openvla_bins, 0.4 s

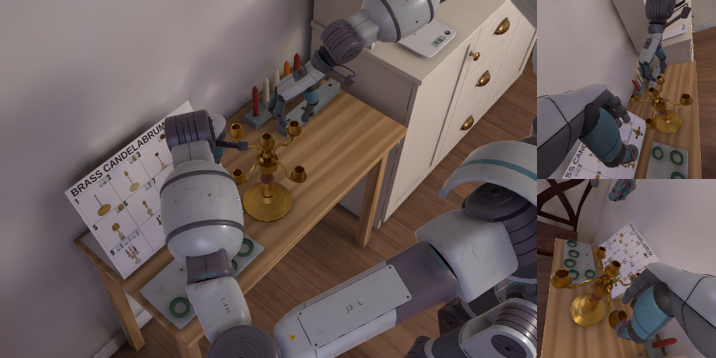R 69 -164 1671, 0 63 78, -99 13 -10, 37, tips 22 29 153, 30 87 155, 5 87 155. L -119 -43 1419, 2 61 80, -2 80 -61, 47, tips 21 -24 153, 30 -92 154, 6 -92 154. Base. Camera 1485, -1 -61 -79

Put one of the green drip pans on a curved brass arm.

161 75 109 130 129 127 80 128 128 128 128 128 128 128 128 128 107 167 184 128 117 114 145 128 132 128 128 124 128 128 123 128 128 128 128
